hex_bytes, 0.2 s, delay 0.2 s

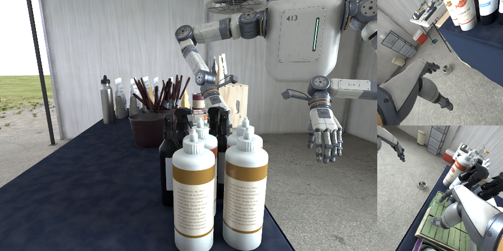R 132 218 746, 22 97 -2, 10 -4 -99, 32, tips 16 15 125, 15 78 126, 6 45 62, -10 43 56, -22 41 51. L 400 257 660, 0 100 0, 22 0 98, 96, tips 15 12 123, 21 -106 124, 4 -106 125, -13 -107 122, -28 -104 102. Camera 1079, 0 25 97, 100 1 0

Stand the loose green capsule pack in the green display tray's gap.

8288077558008008008F57FC7E77F380080E8018007F38408007E382B7F77FE81D800800800800800800000800800800800800800800800800800800800800800800
